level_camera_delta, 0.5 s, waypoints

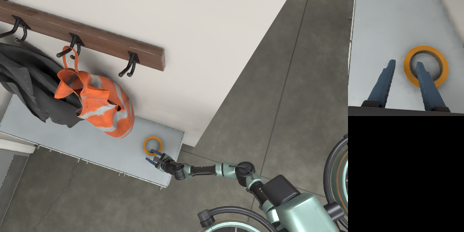R -124 1642 117, -60 72 36, 52 0 86, 40. Camera 1689, 0 98 19, 100 0 0

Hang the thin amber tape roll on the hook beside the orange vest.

R489528511
